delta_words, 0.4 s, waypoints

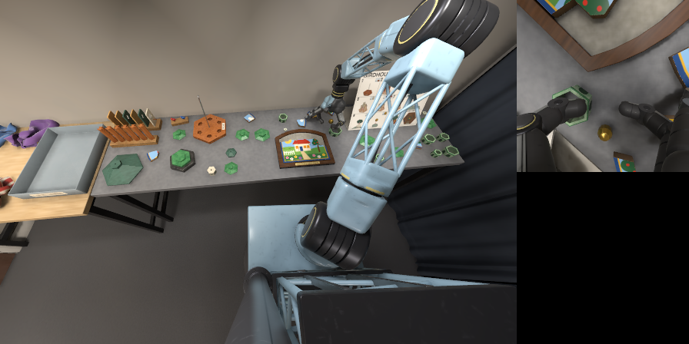R 400 771 701, 1 98 -21, -71 16 69, 45, tips 0 -35 158, 30 122 159, 0 33 161, -30 129 152. Base. Head -2 63. Camera 804, 0 89 45, 100 0 0

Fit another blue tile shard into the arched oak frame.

R right 16 up 1 near 5 tipnear 2 cw 1 tipright 1 open 1t500500500i500503497m500500500r500490510 B500500500 E501500
